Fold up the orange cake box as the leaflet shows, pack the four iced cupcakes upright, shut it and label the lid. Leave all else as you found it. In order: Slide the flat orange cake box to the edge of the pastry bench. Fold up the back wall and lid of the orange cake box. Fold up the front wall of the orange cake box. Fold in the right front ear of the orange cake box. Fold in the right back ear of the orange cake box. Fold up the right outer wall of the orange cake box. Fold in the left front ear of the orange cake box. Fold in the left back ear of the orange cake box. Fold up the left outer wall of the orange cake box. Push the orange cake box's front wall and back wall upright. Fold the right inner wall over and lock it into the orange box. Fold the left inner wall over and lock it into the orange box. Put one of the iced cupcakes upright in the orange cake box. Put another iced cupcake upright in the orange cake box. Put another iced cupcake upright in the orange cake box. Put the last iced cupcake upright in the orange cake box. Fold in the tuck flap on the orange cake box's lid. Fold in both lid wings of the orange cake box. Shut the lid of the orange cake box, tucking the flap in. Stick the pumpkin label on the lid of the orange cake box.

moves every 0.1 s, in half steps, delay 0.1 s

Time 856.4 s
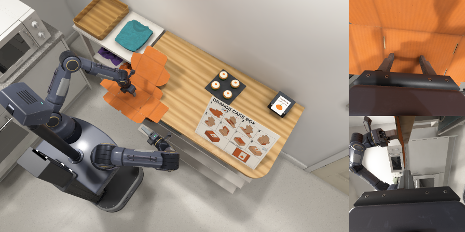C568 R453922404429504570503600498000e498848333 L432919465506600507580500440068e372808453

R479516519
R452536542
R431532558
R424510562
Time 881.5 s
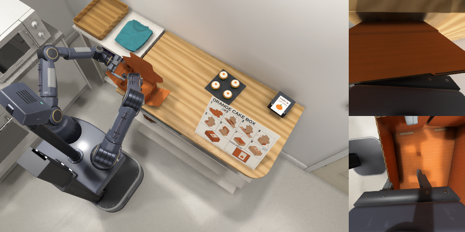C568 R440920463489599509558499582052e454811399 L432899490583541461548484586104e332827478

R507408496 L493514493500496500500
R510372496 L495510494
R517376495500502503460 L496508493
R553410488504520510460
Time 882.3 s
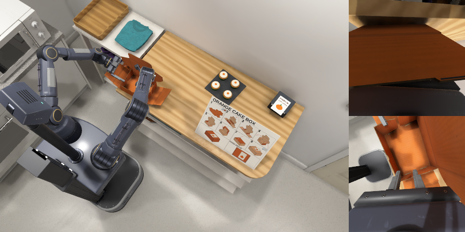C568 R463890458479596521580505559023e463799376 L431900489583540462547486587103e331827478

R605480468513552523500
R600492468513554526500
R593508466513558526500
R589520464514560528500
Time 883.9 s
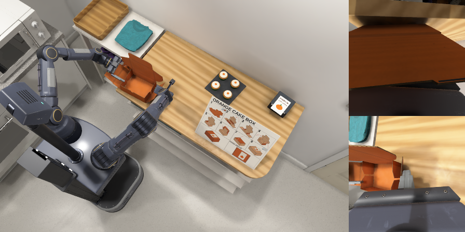C568 R483893460492579561587535465000e467797366 L431900489584540462547486587103e331827478

R437474540494506490500
R457484527496504493500
hold
hold
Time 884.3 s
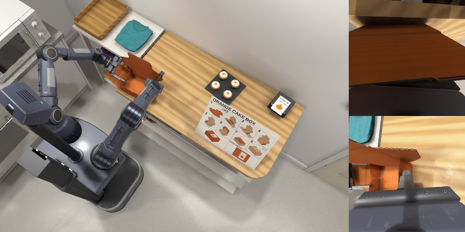C568 R474889466498581558588530462000e457793372 L431900489584540462547486587103e331827478

hold
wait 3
R500500497
hold
hold
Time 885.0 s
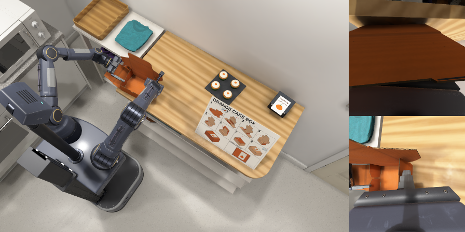C568 R475889466498581558588530462000e457793372 L431900489583540462547486587103e331827478

hold
R498502507499498499529
R496506517497496497540
R496508522497494497540
R494508521497496497540
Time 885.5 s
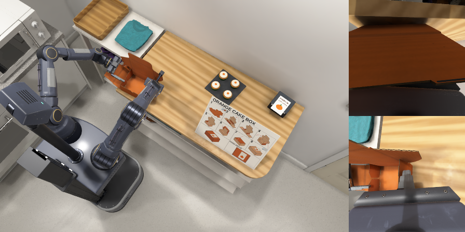C568 R474890468498582557589528463000e457794375 L431900489583540462547486587103e331827478

R499506514499498496540
R499504508498500494540
R501502504498502494538
R499502501499502496527
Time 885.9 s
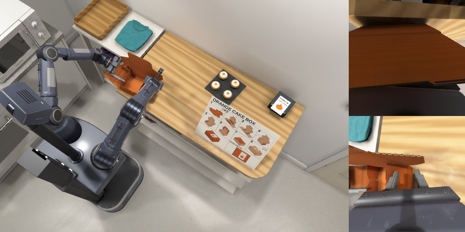C568 R474892471499583556590525464058e455795379 L431900489584540462546486587103e331827478

R500504500499502496500
R499506499498504494500
R490516504496506493500
R480530507495506491500
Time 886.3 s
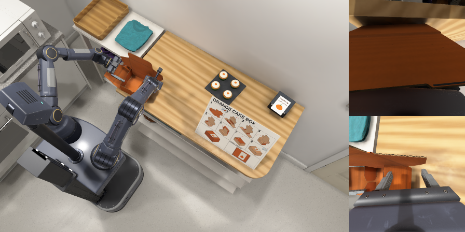C568 R474893471504584554590521461077e451794382 L431900489584540462546485587103e331827478

R480546507493506493500
R486552505495504494478
R487548503498502494500
R486536505499502496469
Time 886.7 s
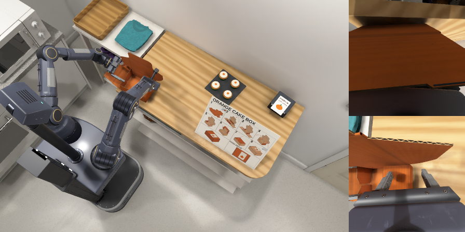C568 R471902473510585551589515458077e447797390 L431900489584540462546485587103e331827478

R484530503495504494500
R489528499494508490460
R498530494492510485472
R505532490491510484473
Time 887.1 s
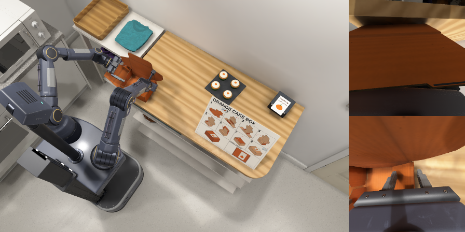C568 R468909474516586548588509454040e437800398 L431900489584540462547486587103e331827478

R506530492492506488500
R503526495495504494500
R509514492
R512506489500502500485 L500506497504500502500
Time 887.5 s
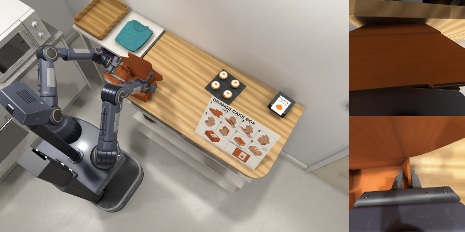C568 R470913472526586543586500449021e431802403 L431900489584540462547486587103e331827478

R513502488
R512500489
R509498492
R506496495
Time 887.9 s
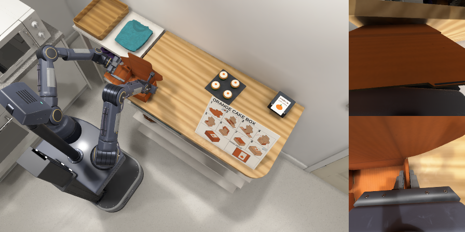C568 R471913471525586544586501450007e433801401 L431900489583540462546486588103e331827478

hold
hold
hold
R501504499
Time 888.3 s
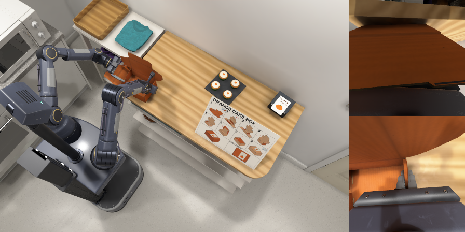C568 R471913471525586544586500449006e432801402 L431900489583540462546486588103e331827478

R501512499
R501518499
R501526499
R503532497
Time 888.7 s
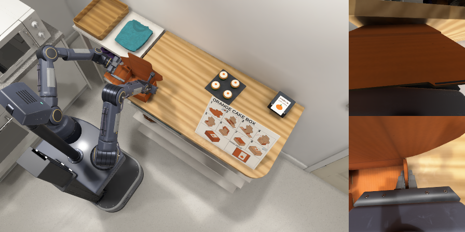C568 R471913471525586544586500450007e433802402 L431900489583540462546486587103e331827478

R502532496
R502534496
R502534496
hold
